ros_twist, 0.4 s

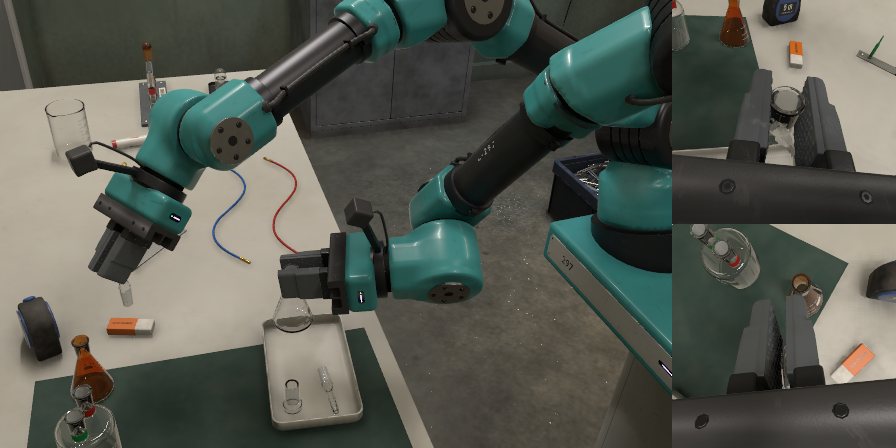R 892 -54 171, 62 39 -68, 54 -84 0, 7. L 688 -20 136, 93 -33 -13, -34 -94 0, 19. Camera 851 633 691, -26 -77 -58, -95 31 2

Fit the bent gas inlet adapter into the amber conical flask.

right_twist: {linear: {x: 0.004, y: -0.003, z: -0.012}, angular: {x: 0.00, y: 0.00, z: 0.00}}
right_gripper: {position: 0.000}
left_twist: {linear: {x: -0.037, y: -0.008, z: -0.028}, angular: {x: 0.00, y: 0.00, z: 0.00}}
left_gripper: {position: 0.000}
